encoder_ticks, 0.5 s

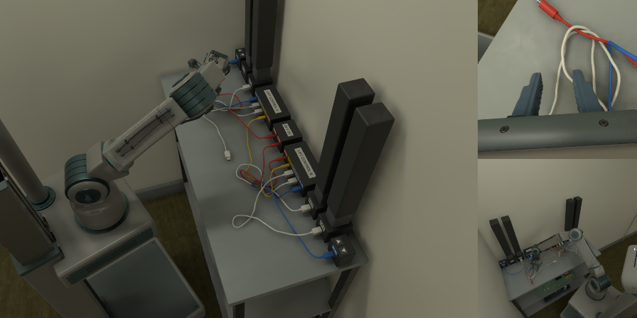R joints 21 54 57 94 -31 54 -72, 563 209 80, -12 29 -95, 92 39 0, 35. Torso joints 546. Base. Camera -1 -788 1168, 37 50 -78, 81 -59 0
2288,2665,2693,3119,1699,2659,1225,35,546,0,0,2048

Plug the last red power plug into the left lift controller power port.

2135,2777,2735,3003,1607,2839,894,35,546,0,0,2048
